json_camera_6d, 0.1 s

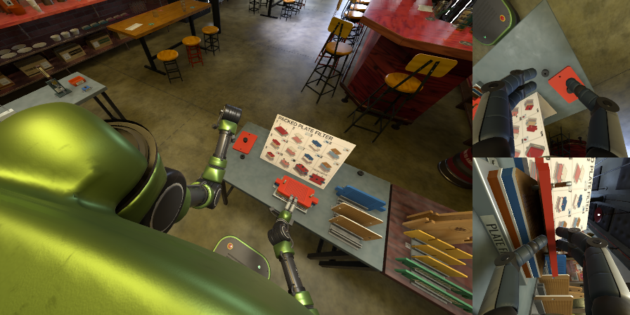R 302 224 848, 53 -68 50, 2 -58 -82, 12, tips 0 -14 144, 12 15 146, -12 15 147. L -43 -117 900, 0 55 84, -32 -79 52, 46, tips 0 32 146, 12 -31 147, -12 -31 147. Base. Camera 920, 0 -55 -84
{"right": {"position": [0.302, 0.224, 0.848], "rotation": [-0.845, -0.447, 0.293, 0.021, -0.576, -0.817], "gripper": 0.012, "thumb": [0.000, -0.014, 0.144], "index": [0.012, 0.015, 0.146], "middle": [-0.012, 0.015, 0.147]}, "left": {"position": [-0.043, -0.117, 0.900], "rotation": [-0.949, 0.267, -0.171, -0.317, -0.792, 0.521], "gripper": 0.046, "thumb": [0.000, 0.032, 0.146], "index": [0.012, -0.031, 0.147], "middle": [-0.012, -0.031, 0.147]}, "base": [0.000, 0.000, 0.000]}

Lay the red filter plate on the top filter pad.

{"right": {"position": [0.297, 0.236, 0.849], "rotation": [-0.846, -0.446, 0.293, 0.021, -0.576, -0.817], "gripper": 0.020, "thumb": [0.000, -0.019, 0.145], "index": [0.012, 0.019, 0.146], "middle": [-0.012, 0.019, 0.147]}, "left": {"position": [-0.043, -0.117, 0.900], "rotation": [-0.949, 0.266, -0.171, -0.317, -0.793, 0.521], "gripper": 0.046, "thumb": [0.000, 0.032, 0.146], "index": [0.012, -0.031, 0.147], "middle": [-0.012, -0.031, 0.147]}, "base": [0.000, 0.000, 0.000]}
